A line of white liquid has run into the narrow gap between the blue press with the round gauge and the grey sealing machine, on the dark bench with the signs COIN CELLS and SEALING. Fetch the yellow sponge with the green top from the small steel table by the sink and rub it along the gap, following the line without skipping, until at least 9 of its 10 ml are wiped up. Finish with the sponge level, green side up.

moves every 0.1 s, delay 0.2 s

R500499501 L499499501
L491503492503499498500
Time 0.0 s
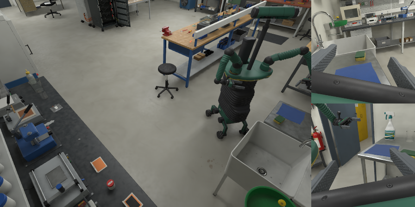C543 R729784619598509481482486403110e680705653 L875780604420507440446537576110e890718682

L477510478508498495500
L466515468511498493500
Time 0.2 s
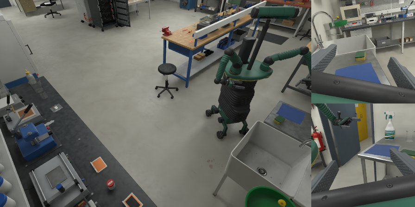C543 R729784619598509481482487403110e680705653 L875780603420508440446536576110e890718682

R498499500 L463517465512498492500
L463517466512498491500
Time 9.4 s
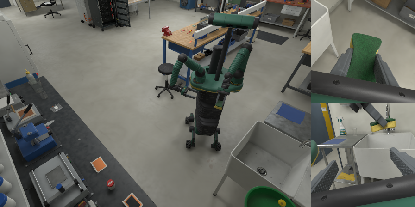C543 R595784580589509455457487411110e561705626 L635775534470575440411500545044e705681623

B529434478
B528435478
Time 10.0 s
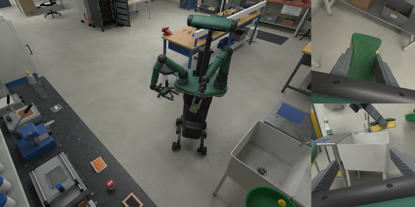C543 R542785575584509447448487416110e513705624 L578775525464575444416500554044e656681607

B523447482
B522450483
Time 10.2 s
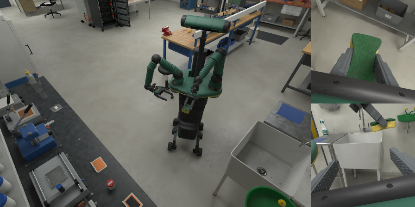C543 R523785575582509444445487418110e492705624 L557775523462575445418500557044e634681601

B521454484
B519458486
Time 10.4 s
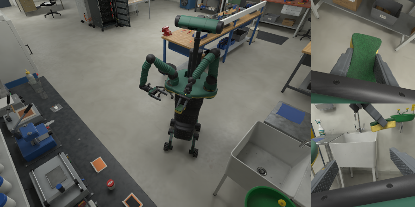C543 R513785575581509442443487419110e486705625 L546775522461575446419500558044e627681600

B517461487
B516464488
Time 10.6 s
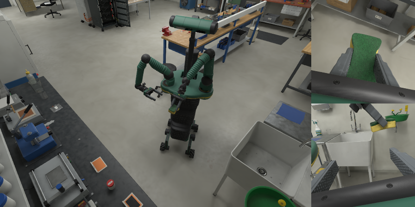C543 R500785575580509440441487420110e475705626 L532775522460575447420500560044e615681597

B514469490
B512473491
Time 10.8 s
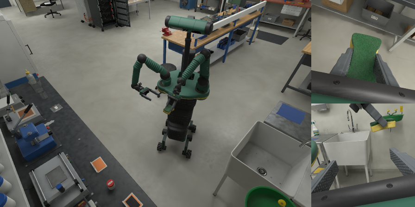C543 R490784575578509439440487421110e465705627 L521775522459575448421500562044e605681595

B510478492
B508482494
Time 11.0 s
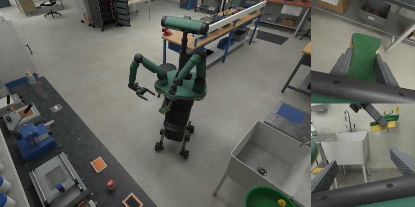C543 R482785576578509437439487422110e457705627 L512775522458575448422500563044e597681594

B506487496
B504492497
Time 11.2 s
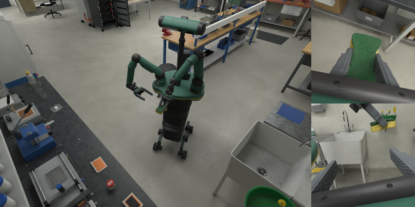C543 R476785576577509437438487423110e452705628 L506775522458575449423500564044e591681593

hold
B501497499
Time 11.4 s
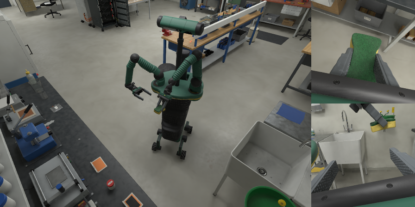C543 R473785576576509436437487423110e448705629 L502775522457575449423500564044e587681593

B503494498
B505490497
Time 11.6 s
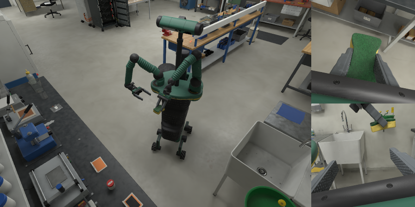C543 R473785576576509436437487423110e447705629 L502775522457575449424500564044e586681592

B507485496
B509480494
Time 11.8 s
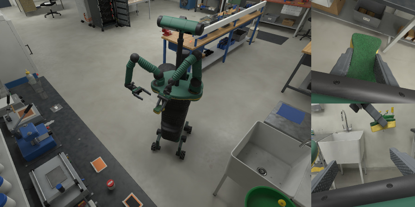C543 R472784576576509436437486424110e446705629 L501775522456574449424500565044e585681592

B511476492
B513472490
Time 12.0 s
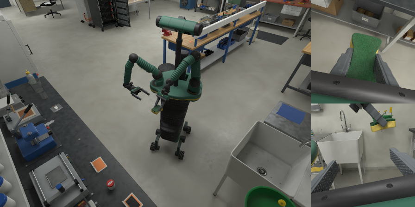C543 R468784576576509435436487424110e442705629 L496775521456574450424500565044e581681591

B515467489
B517463488
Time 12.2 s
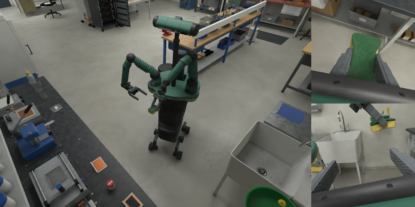C543 R460784577575509434435487425110e437705630 L488775522456574450425500566044e575681591

B519459487
B521456486
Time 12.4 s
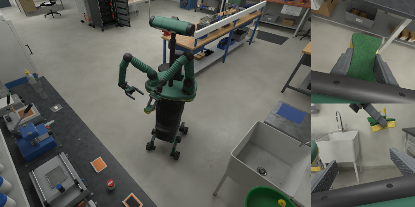C543 R451784578574509433434486426110e429705632 L478775522455574451426500568044e566681590

B522452484
B524449483
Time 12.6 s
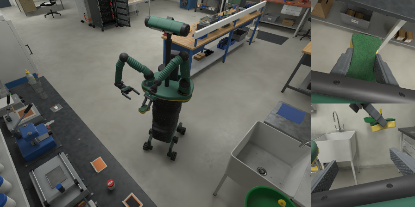C543 R440784579572509431433487427110e419705633 L466775523454574452428500569044e556681589

B525446482
B526443481
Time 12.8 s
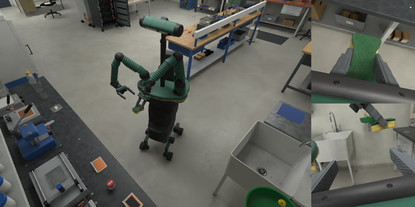C543 R427784581570509430431487429110e408705635 L451775524453574453429500571044e544681588

B527440481
B528438480
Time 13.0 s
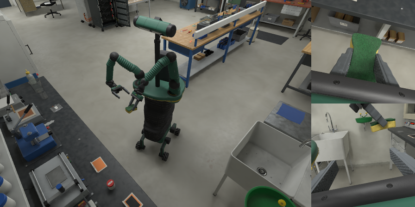C543 R412784583568509428429487431110e395705638 L435775526451575454431500573044e529681587

B529437479
B530435479
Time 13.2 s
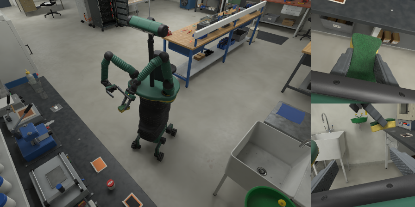C543 R396784587566509426427487433110e381705642 L417775528450574456434500575044e514681586

B530434479
B530433478
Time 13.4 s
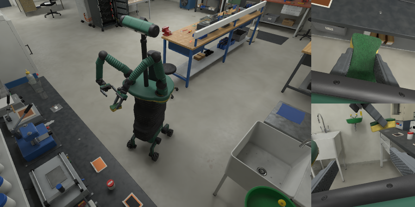C543 R379784591564509424425487436110e367705646 L398775532449575457436500577044e497681586

B531433478
B531432478
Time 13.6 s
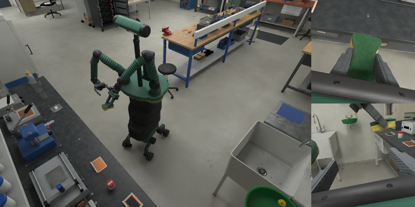C543 R362784595561509421423487438110e351705651 L379775536447575459439500579044e480681587

B530432478
B530433478
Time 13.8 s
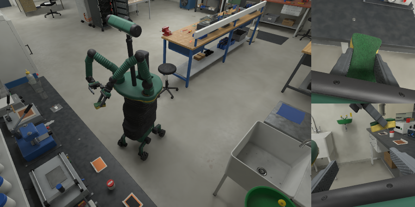C543 R345784600559509419421487441110e336705656 L360775540446575461441500581044e462681588

B530434478
B530435478
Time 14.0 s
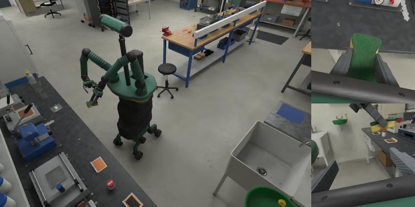C543 R328784606556509418419487443110e321705663 L340775546445575463444500583044e445681590

B529437479
B528439480
